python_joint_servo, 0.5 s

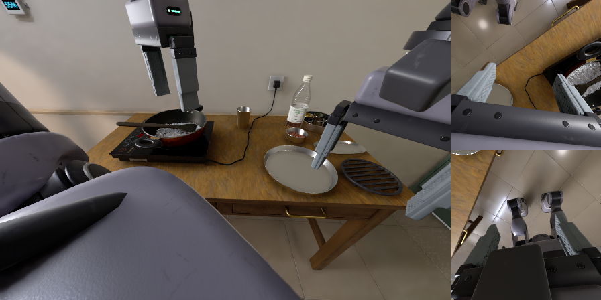R joints 125 2 -87 83 -56 97 -96, 339 42 1036, 0 0 -100, 0 -100 0, 94. L joints 22 134 16 116 -33 102 -150, 234 329 1099, 0 0 -100, 0 100 0, 94. Torso joints 247. Camera 117 64 1184, 53 59 -61, 74 -67 0
right.servo_j([2.174, 0.030, -1.521, 1.449, -0.976, 1.696, -1.669])
right.gripper.move(0.094)
left.servo_j([0.389, 2.347, 0.286, 2.026, -0.569, 1.779, -2.614])
left.gripper.move(0.094)
torso.move(0.247)

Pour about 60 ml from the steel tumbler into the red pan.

right.servo_j([2.184, 0.027, -1.518, 1.435, -0.967, 1.706, -1.676])
left.servo_j([0.385, 2.356, 0.292, 2.009, -0.562, 1.790, -2.621])
torso.move(0.236)
